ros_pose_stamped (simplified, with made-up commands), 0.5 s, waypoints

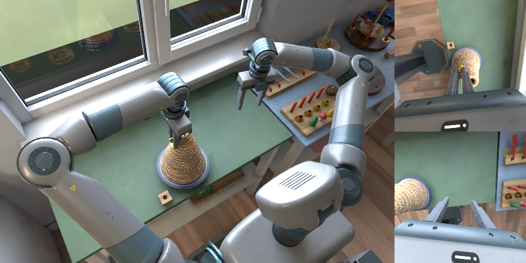R 512 -299 249, -1 0 -100, -26 -97 0, 71. L 480 51 302, 0 0 -100, 100 0 0, 10. Base. Camera 31 286 1131, 45 -32 -83, -53 -85 4
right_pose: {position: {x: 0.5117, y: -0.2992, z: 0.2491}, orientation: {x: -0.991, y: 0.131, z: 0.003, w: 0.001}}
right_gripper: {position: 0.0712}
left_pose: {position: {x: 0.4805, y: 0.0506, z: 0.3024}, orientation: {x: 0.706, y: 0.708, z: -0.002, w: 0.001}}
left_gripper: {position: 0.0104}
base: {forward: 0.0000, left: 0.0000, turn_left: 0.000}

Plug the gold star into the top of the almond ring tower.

right_pose: {position: {x: 0.5117, y: -0.2999, z: 0.2496}, orientation: {x: -0.991, y: 0.132, z: 0.002, w: 0.001}}
left_pose: {position: {x: 0.5120, y: -0.0005, z: 0.3315}, orientation: {x: 0.707, y: 0.707, z: 0.001, w: -0.003}}
left_gripper: {position: 0.0000}
base: {forward: -0.0001, left: 0.0002, turn_left: 0.000}
